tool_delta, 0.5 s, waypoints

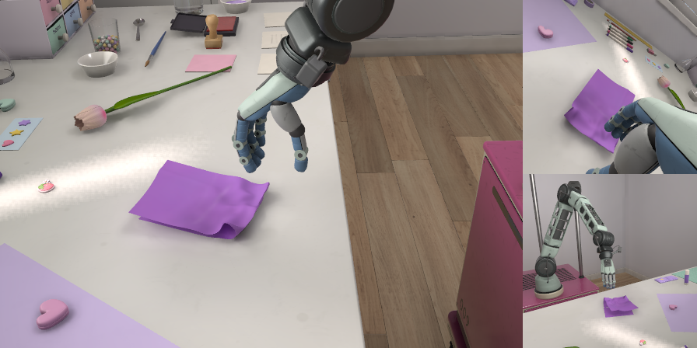R 1 361 595, 15 98 -10, -91 17 38, 48, tips 13 9 105, 18 69 105, 4 70 105, -10 70 102, -23 72 92. Camera 1182, -2 54 84, 100 4 0

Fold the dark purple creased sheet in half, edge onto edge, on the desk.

R503514504495501501491t500504500i500495500m500495500r500495500l500495500
